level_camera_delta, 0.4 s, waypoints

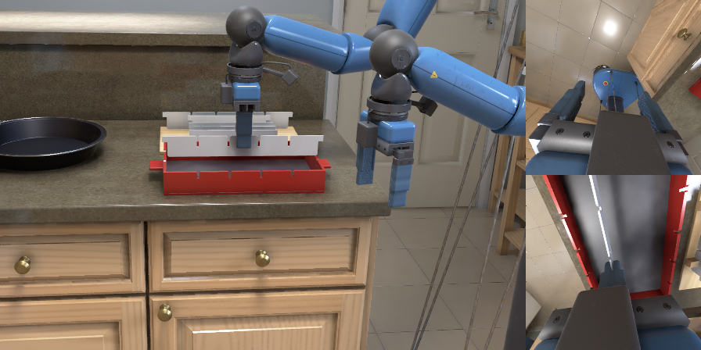R -24 421 1314, 0 100 0, -12 0 99, 2. L 210 421 1084, 0 100 0, -37 0 93, 94. Base. Camera 507, 1 35 94, 100 -3 0

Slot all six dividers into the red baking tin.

R499522499500498500498 L500500500 B500500500
